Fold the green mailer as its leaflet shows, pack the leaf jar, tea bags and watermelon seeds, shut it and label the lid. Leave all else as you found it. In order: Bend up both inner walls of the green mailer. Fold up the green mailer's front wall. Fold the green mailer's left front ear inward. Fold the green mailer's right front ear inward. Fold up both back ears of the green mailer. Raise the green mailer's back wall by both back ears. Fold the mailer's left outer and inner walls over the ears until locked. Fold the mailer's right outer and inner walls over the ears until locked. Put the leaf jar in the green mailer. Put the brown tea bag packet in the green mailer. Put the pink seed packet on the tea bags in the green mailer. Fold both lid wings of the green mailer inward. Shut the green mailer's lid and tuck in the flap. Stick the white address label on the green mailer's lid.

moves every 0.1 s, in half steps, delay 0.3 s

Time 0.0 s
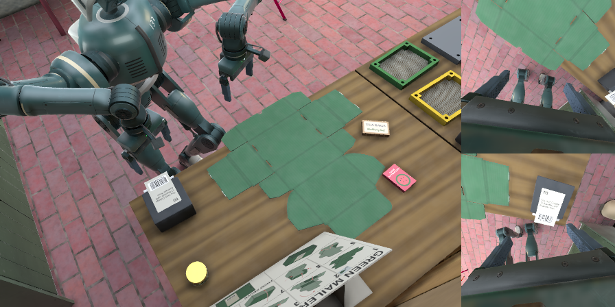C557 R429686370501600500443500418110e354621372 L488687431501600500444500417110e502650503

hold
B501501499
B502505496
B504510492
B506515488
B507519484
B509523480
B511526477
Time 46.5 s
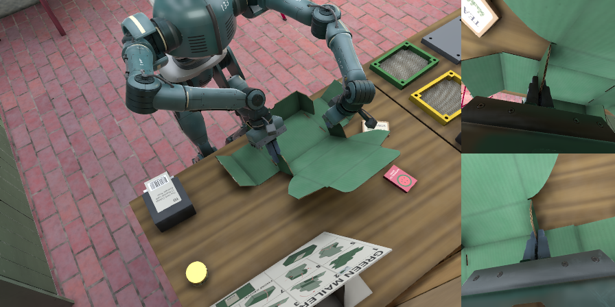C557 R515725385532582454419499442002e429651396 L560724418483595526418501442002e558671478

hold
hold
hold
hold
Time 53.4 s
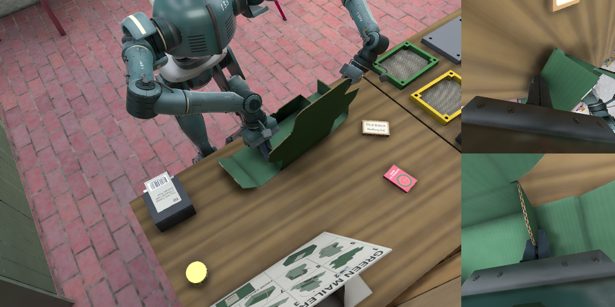C557 R509735394526590465419500441003e428655395 L569726444448576460453436439009e581677539

L439484457493516492500
L437490458493516492500
L440492461499512492500e498488451
L448490466505504492500
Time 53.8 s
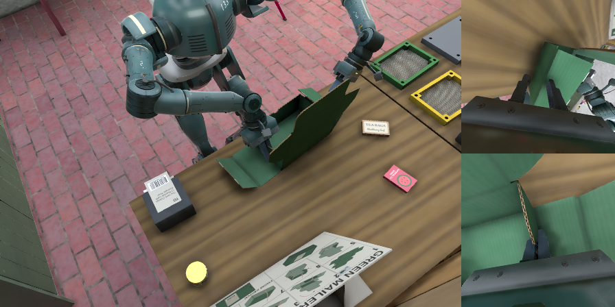C557 R509735394526590465419500441003e428655395 L559718437448575459444434450041e581676533

L464498473511502485500
L481512484516500479500
L492524490515498473500
L498534490513496467500
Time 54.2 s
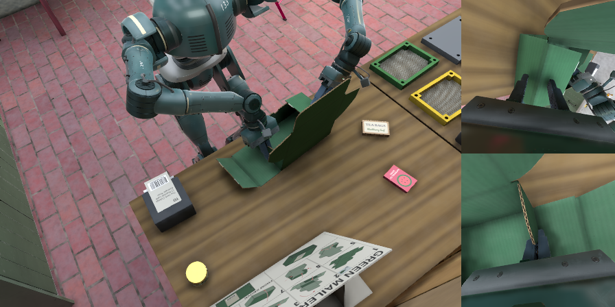C557 R509735394526590465419500441003e428655395 L548716429450578462438438453040e581673524

L500540489512494463500
L501540487509494462500
L503540486507496461500
L505542485507496461500
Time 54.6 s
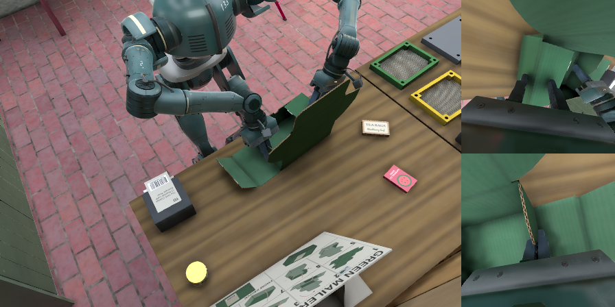C557 R508735394526590465419500441003e428655395 L548719428471591471427459445041e580668516

L504538488505496464500
L505538490505498468500
L507536491501500474500e489496470
L508534493497500480490e490498478
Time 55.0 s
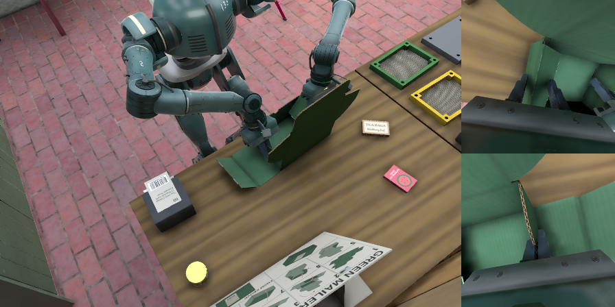C557 R508735394525590465419500441003e428655395 L549725426499597476421485441041e577665507

L509524496496500489486
L509516501499500498474
L507510502
L504510500499500503490
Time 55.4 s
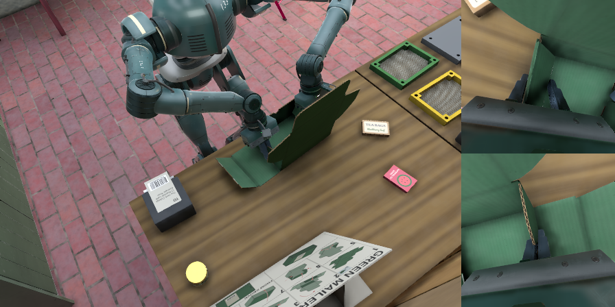C557 R508735394525590465419500441003e428655395 L550731425518596477420500440036e575664503

L504510500500500500490
L505510502500500500490
L504508499501500502492
L502508499501500502493
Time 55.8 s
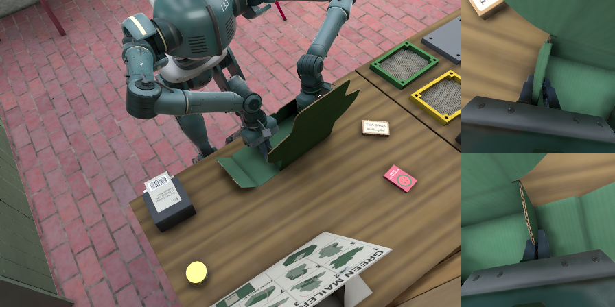C557 R508735394525590465419500441003e428655395 L552731426518596476420500440019e575664505

L501506497500500500494
L499506498500500500494
L499506496500500500495
L499506496500500500495
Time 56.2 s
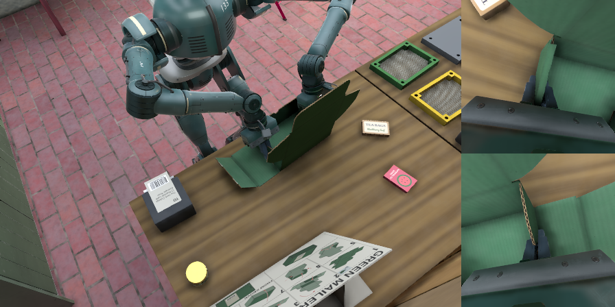C557 R508735394525590465419500441003e428655395 L553731427517596477420500440011e576664505

L499506496500498500495
hold
hold
hold
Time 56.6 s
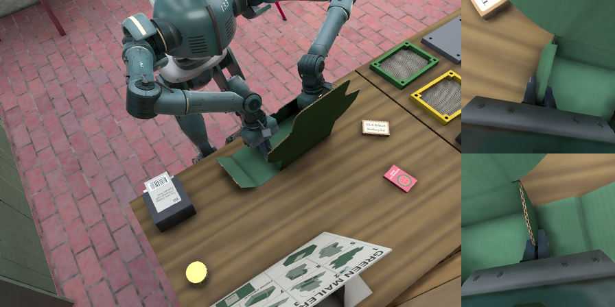C557 R508735394525590465419500441003e428655395 L553732427518596477420500440009e576664505

hold
hold
R501516502497502499506 L502514499500500500506
L505522502501500497500
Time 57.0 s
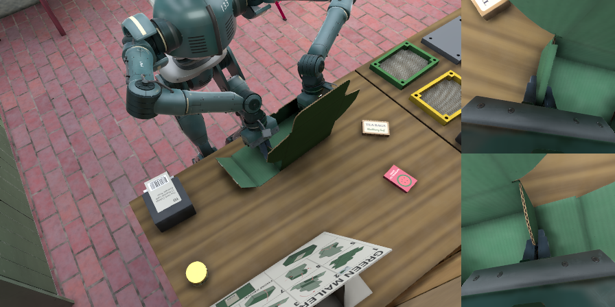C557 R508735394525590465419500441003e428655395 L553732427518596477420501440009e576664505

L507532502
R501516502497500499517 L505540502504498499506
L505540502
R498508501 L505540502
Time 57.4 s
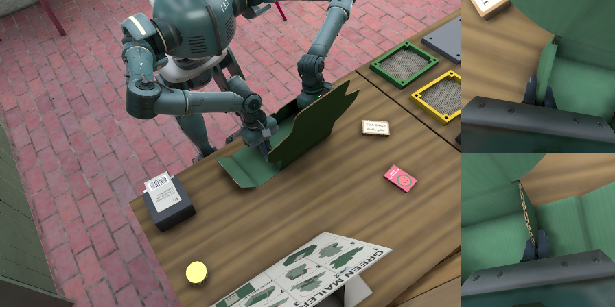C557 R508735394525590466419501442003e428655395 L553732427519595476419501441009e576665505

R489478515
R481442529
R480414531
R475412525500502500497e468442510
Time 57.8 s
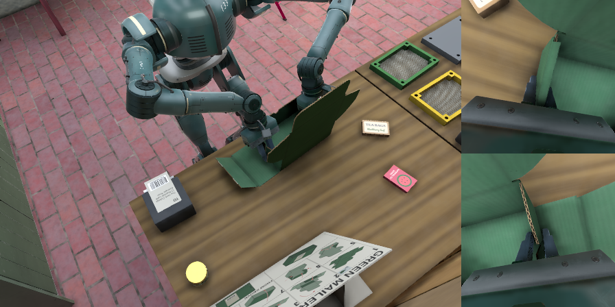C557 R508735395525591466419501442020e427654395 L553734427518596477420501440010e576665505

R466432494515504501497
R456454457530506499497
R445462429538508498500
R437462419537508496497
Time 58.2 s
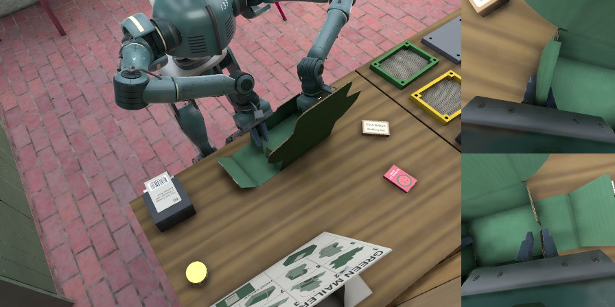C557 R502718401526590466418501442017e419644396 L553734427518596477420501440009e576665504

R427478416537510496500
R420504419538510498497
R420534426538508498500
R428558435535508497497e458542501
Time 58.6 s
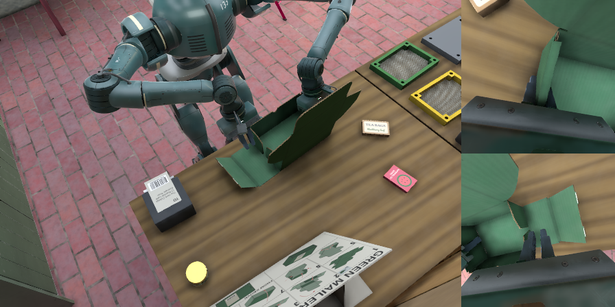C557 R490709387526596488415517450011e398650395 L553734427518596477420501440009e576665505

R447584452532508499500 L507530502
R467600470528506500500 L507526502
R486592486517504500500 L507524502
R498568494
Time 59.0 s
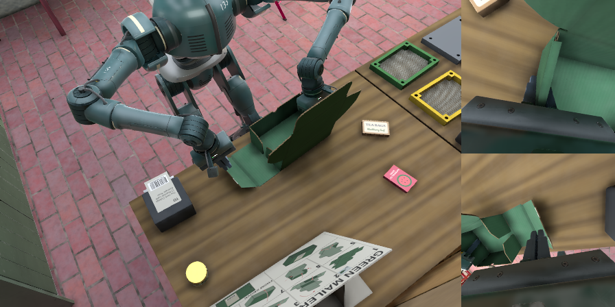C557 R473717372528595513413531463000e389660395 L553734427518596477420501440009e576665505

R504536499
hold
hold
hold
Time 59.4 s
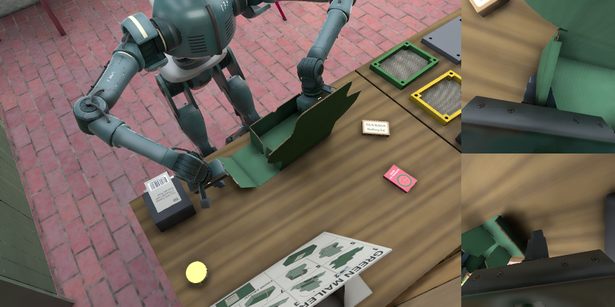C557 R470734370529593522412535468000e390667394 L553734427518596477420501440009e576665505

hold
hold
R504504499
R505504496
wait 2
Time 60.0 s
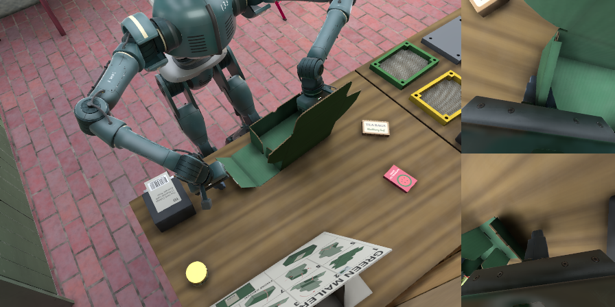C557 R470734370529593521412535468000e390667394 L553734427518596477420501440009e576665505

hold
L504530500
R502502499 L504536500
L504538500
hold
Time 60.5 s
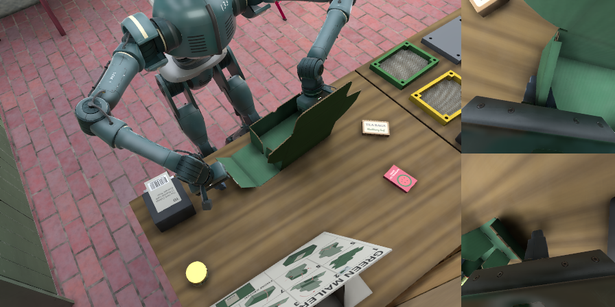C557 R470734370529593521412534468000e390667393 L553734427518596477420501440009e576665505

hold
hold
L504536500501500497490
hold
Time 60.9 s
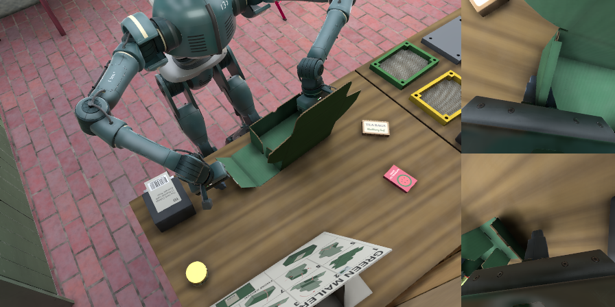C557 R470734370529593521412534468000e390667393 L553735427518596477420501440009e576665504

hold
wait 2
L504520500
L504506500
L504504500
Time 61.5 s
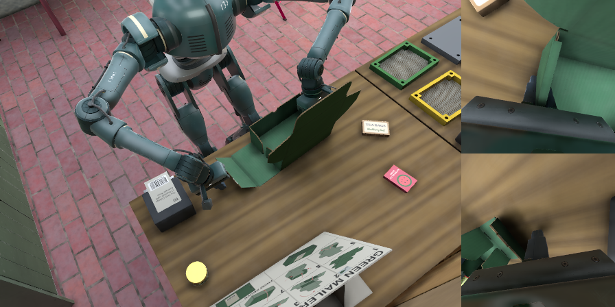C557 R470734370529593521412534468000e390667393 L553735427518596477420501440009e576665504

R500500500 L504502499
hold
hold
hold
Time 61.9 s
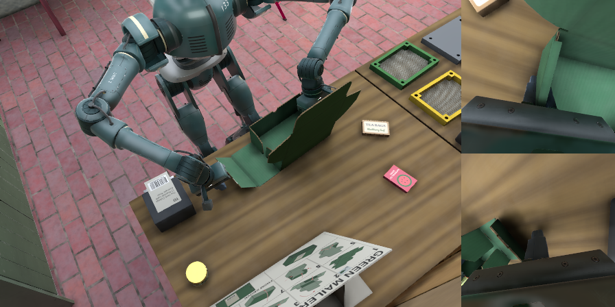C557 R470735370529593521412534468000e390667393 L553735427518596477420501440009e576665505

hold
hold
L505504502
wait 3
L505512502501500497506
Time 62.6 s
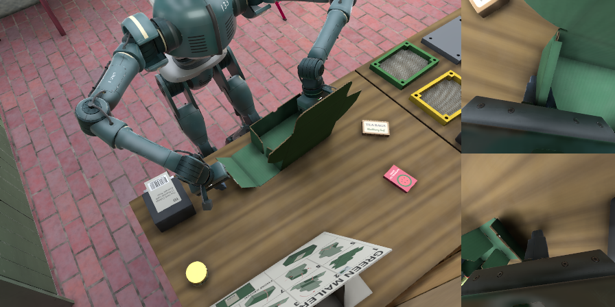C557 R470735370529593521412534468000e390667393 L553735427518596477420501440009e576665505

L506520504
L508532503
L506540504
L506542504
hold
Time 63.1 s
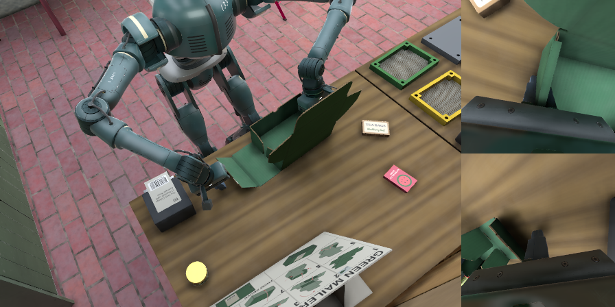C557 R470735370529593521412535468000e390667393 L553735427518596477420501440009e576665505

hold
hold
hold
L506542504501500497490
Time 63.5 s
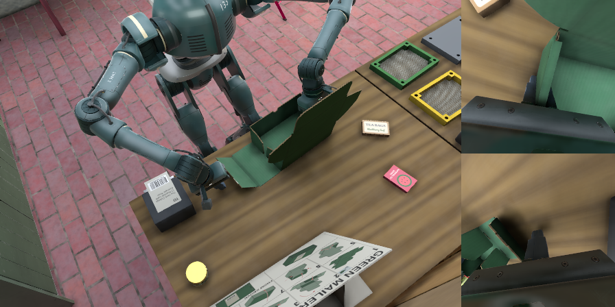C557 R470735370529593521412535468000e390667393 L553735427518596478420501440010e576666505

hold
hold
hold
hold
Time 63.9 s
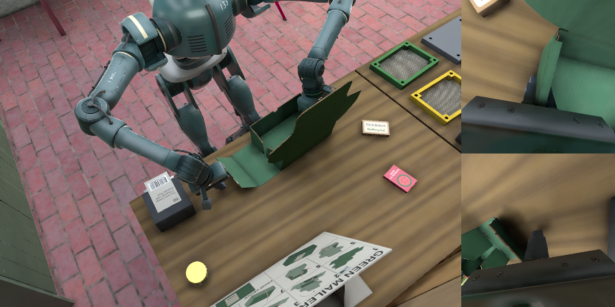C557 R470735370529593521412535468000e390667393 L553735427518596478420501440009e576666505

R527504515518508485500
R551504532532514471500
R557506538531512469500
R554504535519504478500e507518497
